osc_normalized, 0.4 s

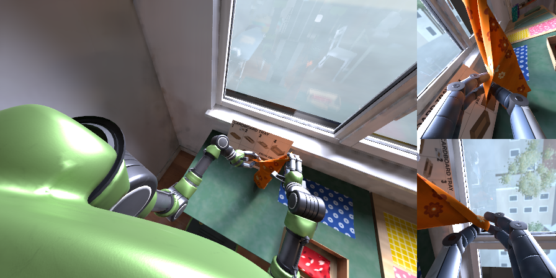R 508 -167 460, 99 14 -7, 7 2 100, 0, tips 0 -5 145, 12 4 147, -12 3 147. L 508 -52 325, 48 -82 -30, -80 -28 -54, 0, tips 0 2 145, 12 -2 147, -12 -4 147. Base. Camera 96 32 1010, 50 25 -83, 45 -89 0

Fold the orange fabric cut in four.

[-0.135, -0.013, -0.006, 0.005, -0.011, -0.357, 0.99, 0.000, 0.000, 0.000, 0.000, 0.000, 0.000, 0.000, 0.000, 0.000, 0.169, 0.120, 0.233, 0.176, -0.407, 0.026, 1.00, 0.000, 0.000, 0.000, 0.000, 0.000, 0.000, 0.000, 0.000, 0.000, 0.000, 0.000, 0.000]
